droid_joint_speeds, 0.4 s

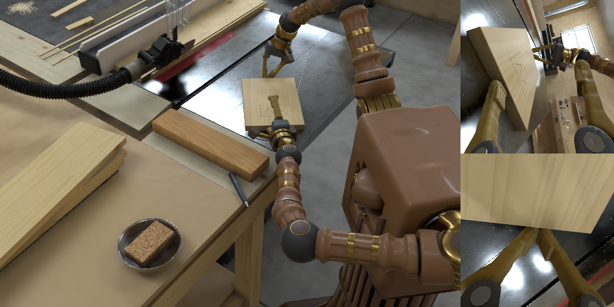R joints 172 40 -65 91 19 -48 -170, 257 -671 883, 35 9 -93, 94 -8 34, 0. L joints 81 -17 84 85 -10 13 1, 295 -390 934, 0 -100 -7, -1 -7 100, 100. Torso joints 262. Camera 562 746 1833, -9 -73 -67, -99 13 -1

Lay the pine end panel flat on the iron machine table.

[0.00, 0.02, 0.00, -0.01, -0.01, 0.00, 0.00, 1.00, -0.01, -0.01, 0.00, -0.01, -0.01, -0.01, 0.00, 0.00, 0.000]
